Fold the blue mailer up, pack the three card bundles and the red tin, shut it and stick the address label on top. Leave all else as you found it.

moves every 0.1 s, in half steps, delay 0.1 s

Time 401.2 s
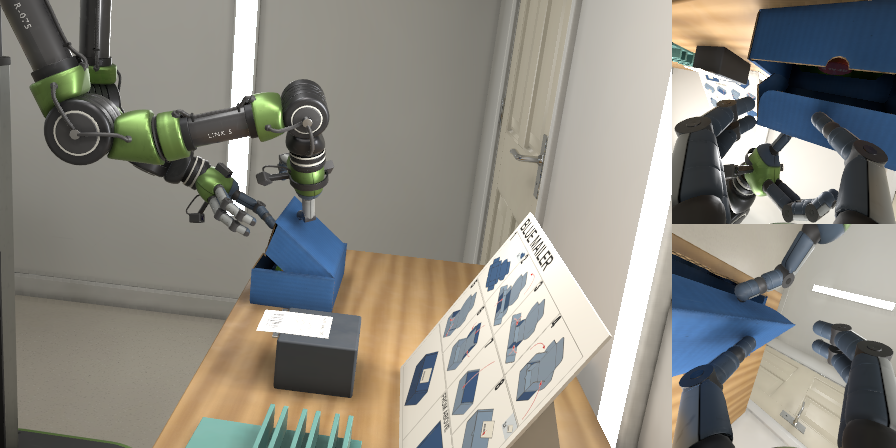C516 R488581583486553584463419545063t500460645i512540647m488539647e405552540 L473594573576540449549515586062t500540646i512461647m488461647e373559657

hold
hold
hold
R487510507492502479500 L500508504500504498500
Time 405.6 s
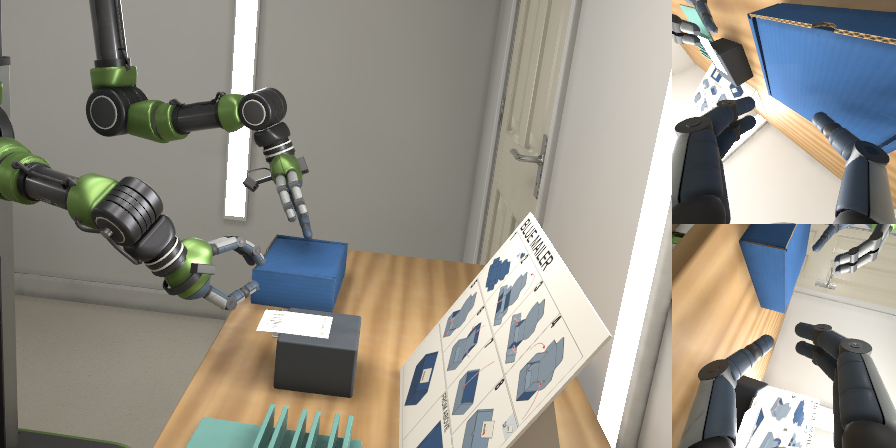C516 R475601524578520560500405533024t500479645i512521646m488520646e359559543 L494593582530563429525567570063t500541645i512461647m488461647e394558641

R480520375541566489500 L548472519471522529500
R483516397533554490500 L530480515480514518500
R487512421525540493500
R490506449517528494500 L504494504
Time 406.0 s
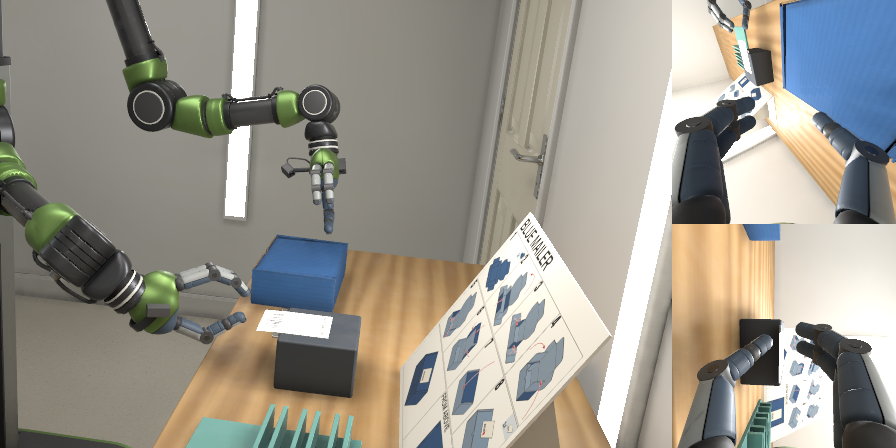C516 R472605502596504528502400508026t500478645i512521647m488521647e359559545 L504588585506553415519583553063t500541645i512461647m488461647e412553641

hold
hold
hold
hold
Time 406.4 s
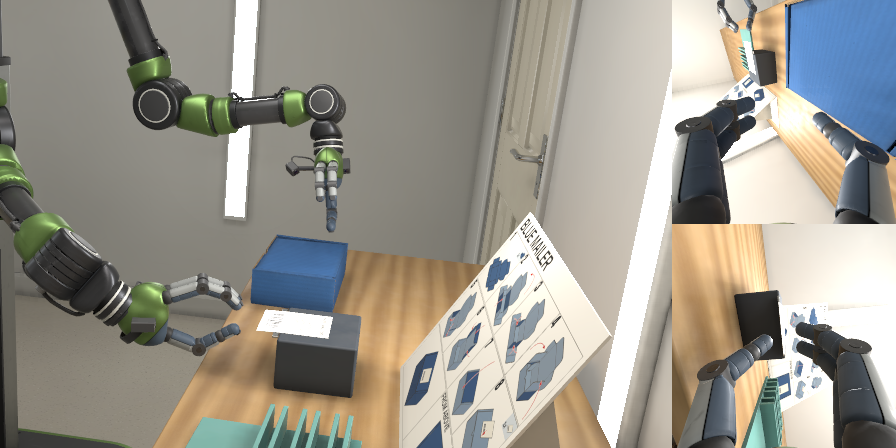C516 R471606495599500517500400500026t500478645i512521647m488521647e360559545 L504587586504551414518584551063t500541645i512461647m488461647e414553641

hold
R514498500
R526498501
R538498502
R539498504
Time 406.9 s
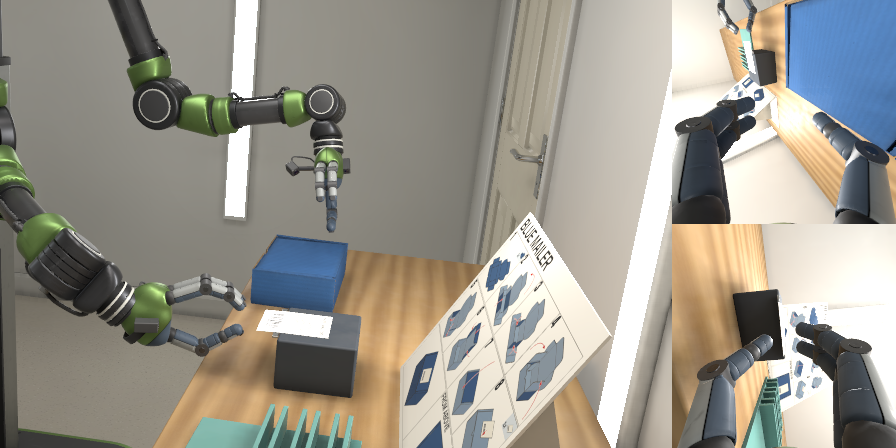C516 R473606495599500516500400500026t500478645i512521647m488521647e361559544 L504587586505551414518584551063t500541645i512461647m488461647e414553641

R537500504
R532498503
R522498502
hold
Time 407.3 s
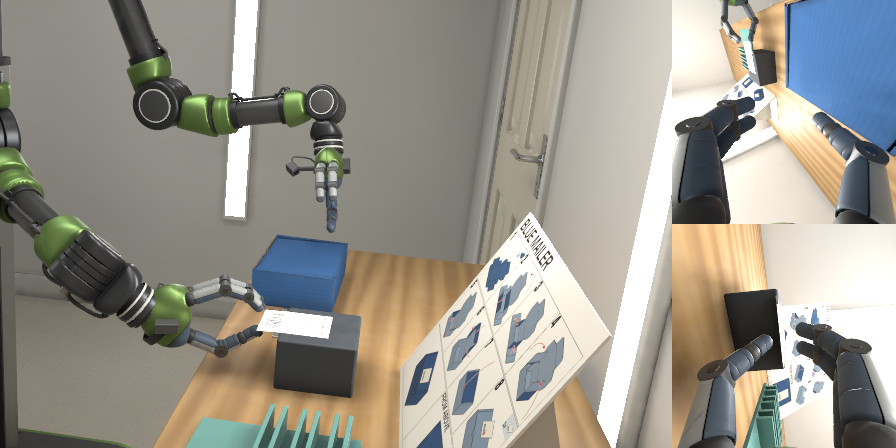C516 R479606496599500517500400500026t500478645i512521647m488521647e363560541 L504588586505551414518584551063t500541645i512461647m488461647e414553641

hold
hold
hold
Rt500505500i500495500m500495500
hold
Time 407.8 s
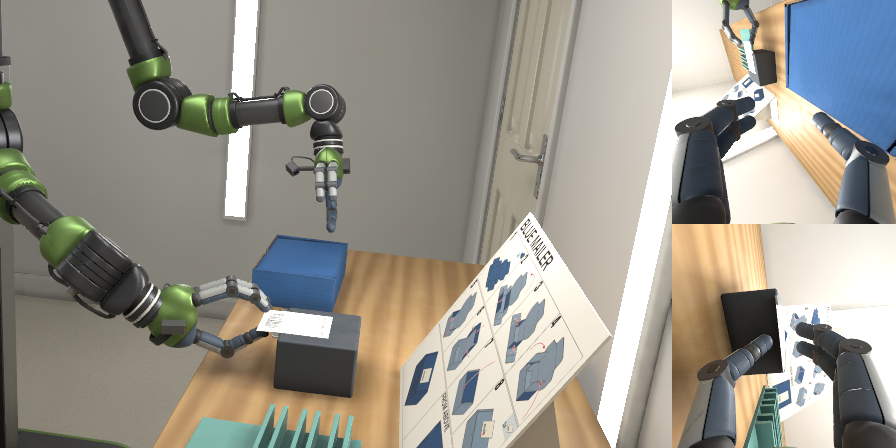C516 R481606496599500517500400500026t500478645i512521647m488521647e364560540 L504588586505551414518584551063t500541645i512461647m488461647e414553641

Ri500495500m500494500
Rt500505500i500494500m500494500
Rt500505500i500495500m500494500
Ri500494500m500494500
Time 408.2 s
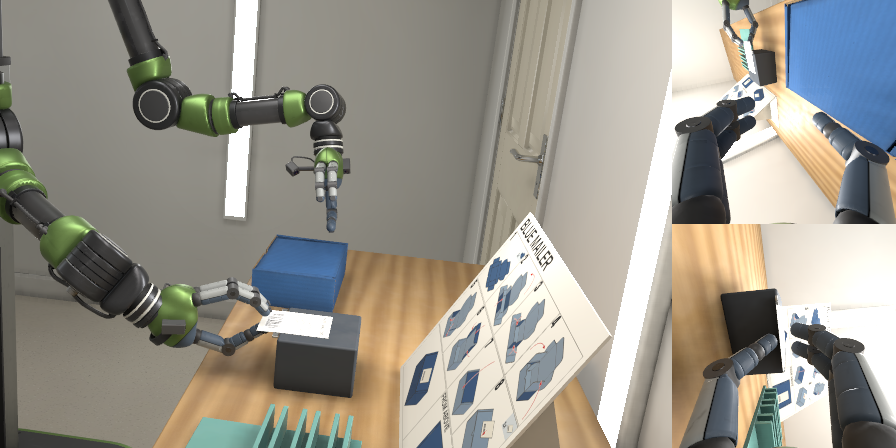C516 R481606496599500517500400500013t500484645i512515647m488514647e364560540 L504588586505551414518584551063t500541645i512461647m488461647e414553641

Rt500505500i500494500m500494500
Rt500505500i500494500m500494500
Rt500505500i500494500m500494500
Rt500505500i500495500
